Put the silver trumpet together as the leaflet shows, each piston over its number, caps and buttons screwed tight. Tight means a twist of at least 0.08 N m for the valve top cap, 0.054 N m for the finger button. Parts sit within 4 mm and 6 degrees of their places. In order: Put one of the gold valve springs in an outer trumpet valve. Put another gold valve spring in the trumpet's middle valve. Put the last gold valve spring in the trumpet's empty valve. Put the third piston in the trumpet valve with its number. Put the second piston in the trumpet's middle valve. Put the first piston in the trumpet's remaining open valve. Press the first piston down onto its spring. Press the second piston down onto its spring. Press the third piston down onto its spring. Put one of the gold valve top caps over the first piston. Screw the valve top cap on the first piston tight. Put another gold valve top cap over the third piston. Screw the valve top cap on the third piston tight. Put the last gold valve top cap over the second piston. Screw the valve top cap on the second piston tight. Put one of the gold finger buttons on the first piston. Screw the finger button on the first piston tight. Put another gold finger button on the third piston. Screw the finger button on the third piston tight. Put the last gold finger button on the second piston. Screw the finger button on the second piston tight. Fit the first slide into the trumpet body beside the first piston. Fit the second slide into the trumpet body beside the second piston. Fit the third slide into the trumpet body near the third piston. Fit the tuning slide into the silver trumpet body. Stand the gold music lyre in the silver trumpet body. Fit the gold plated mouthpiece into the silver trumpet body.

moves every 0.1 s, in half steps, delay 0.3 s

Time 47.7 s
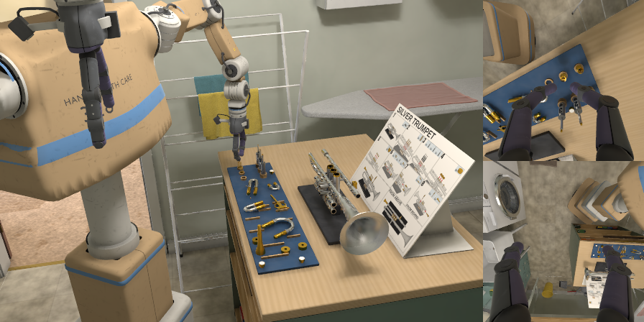C526 R455557400500600500484500599126t500426646i500574647e400493389 L494679617499600500528500596020t500519646i500482646e473557620

L498498498
L500498498
hold
L498496498
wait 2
L498506498500498498500
L498522498
L500534498
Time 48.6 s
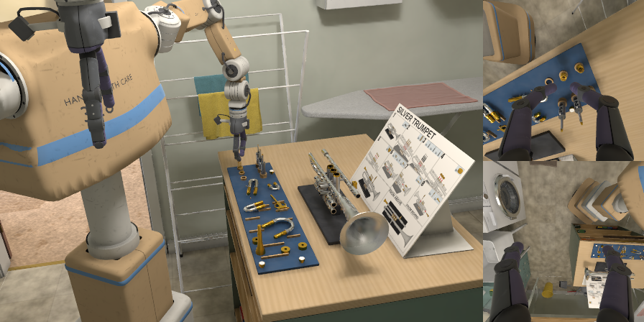C526 R455557400500600500484500599126t500426646i500574647e400493389 L494679617499600500528500596020t500519646i500482646e473557620

L500538500502500498500
L498532500
L496522498
L494512498t500496500i500504500
